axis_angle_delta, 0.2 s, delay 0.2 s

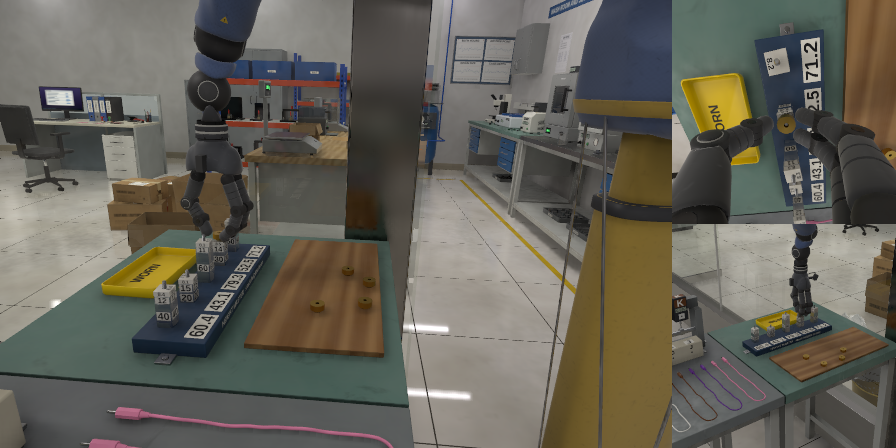R -186 -972 102, 0 0 -100, 39 92 0, 27, tips 0 -25 176, 15 24 178, -15 24 178. Base. Camera 629 -837 373, -94 12 -31, 12 99 3

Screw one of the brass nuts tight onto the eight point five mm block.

position: 0.3 0.0 0.1; rotation: -0.01 0.00 1.00 45.0; gripper: 2.7; thumb: 0.0 0.0 0.0; index: 0.0 0.1 0.0; middle: 0.0 0.0 0.0
base: 0.0 0.0 0.0
